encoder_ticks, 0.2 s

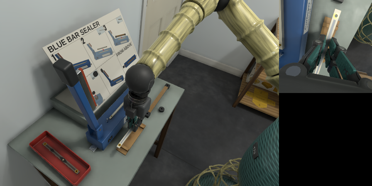R joints 120 20 67 108 -65 -71 -5, 636 80 75, 0 1 -100, -99 12 0, 11. Torso joints 459. Camera 503 452 657, 23 -66 -72, -91 -40 8
3413,2273,2810,3276,1304,1240,1992,11,459

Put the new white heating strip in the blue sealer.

3431,2295,2824,3250,1331,1202,1950,0,460
